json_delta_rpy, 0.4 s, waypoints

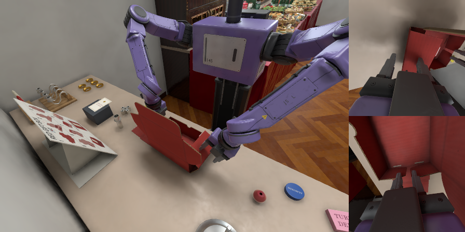R 488 -115 859, -5 0 -100, 100 -3 -5, 28. L 498 160 871, -1 -44 -90, -2 -90 44, 58. Base. Camera 835 313 1393, -55 -51 -67, -62 78 -9

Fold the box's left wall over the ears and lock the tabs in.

{"right": {"position": {"x": -0.2, "y": -0.9, "z": -13.3}, "rotation": {"roll": 0.1, "pitch": 3.7, "yaw": 0.0}, "grip": 0.25}, "left": {"position": {"x": 1.3, "y": -44.4, "z": -13.9}, "rotation": {"roll": -3.3, "pitch": 0.1, "yaw": 0.0}, "grip": 0.46}}
